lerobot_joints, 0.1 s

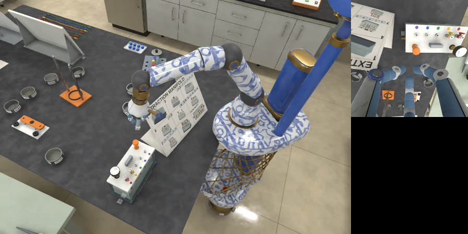R joints -6 30 -12 76 3 66 -20, 616 -30 1110, 14 -6 -99, 95 27 12, 18, tips 0 -17 146, 15 8 146, -15 9 147. Torso joints 574. Base. Camera 706 596 1924, -25 -58 -78, -94 35 4
{"j1.pos": -6.2, "j2.pos": 30.1, "j3.pos": -11.9, "j4.pos": 75.6, "j5.pos": 3.0, "j6.pos": 66.4, "j7.pos": -20.2, "grip.pos": 13, "thumb_x.pos": 0.0, "thumb_y.pos": -17.2, "thumb_z.pos": 146.4, "index_x.pos": 14.5, "index_y.pos": 8.2, "index_z.pos": 146.1, "middle_x.pos": -15.2, "middle_y.pos": 8.7, "middle_z.pos": 146.8, "t1.pos": 574.1, "forward.pos": 0.0, "left.pos": 0.0, "turn_left.pos": 0.0}

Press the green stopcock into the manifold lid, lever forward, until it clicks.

{"j1.pos": -2.1, "j2.pos": 25.2, "j3.pos": -12.3, "j4.pos": 82.1, "j5.pos": 2.5, "j6.pos": 63.8, "j7.pos": -27.1, "grip.pos": 13, "thumb_x.pos": 0.0, "thumb_y.pos": -17.4, "thumb_z.pos": 146.5, "index_x.pos": 14.8, "index_y.pos": 8.4, "index_z.pos": 146.2, "middle_x.pos": -14.6, "middle_y.pos": 8.8, "middle_z.pos": 146.6, "t1.pos": 574.1, "forward.pos": 0.0, "left.pos": 0.0, "turn_left.pos": 0.0}
